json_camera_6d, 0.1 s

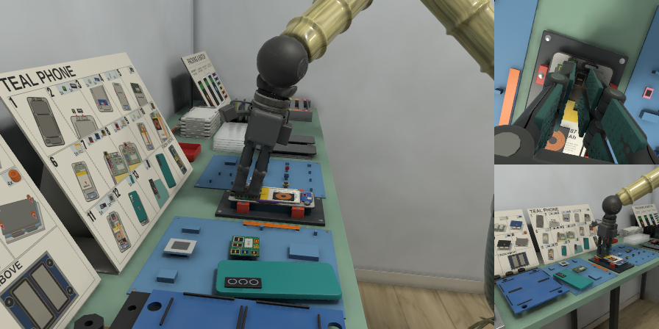R 2 34 767, -25 90 35, 11 -33 94, 15. Camera 338, 4 -94 -34
{"arm": {"position": [0.002, 0.034, 0.767], "rotation": [-0.962, -0.273, 0.018, 0.112, -0.331, 0.937], "gripper": 0.015}}

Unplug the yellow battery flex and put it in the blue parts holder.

{"arm": {"position": [0.002, 0.034, 0.768], "rotation": [-0.962, -0.274, 0.018, 0.112, -0.331, 0.937], "gripper": 0.000}}
